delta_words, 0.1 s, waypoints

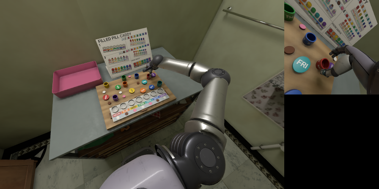R 53 513 560, 0 100 0, -27 0 96, 53, tips 13 6 105, 20 72 105, 5 72 105, -8 34 56. Base. Head -26 55. Camera 590, 0 82 57, 100 0 0

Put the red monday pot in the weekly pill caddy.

R down 4 close 2t500502500i500498500m500498500r500500499 B501500500 E503497
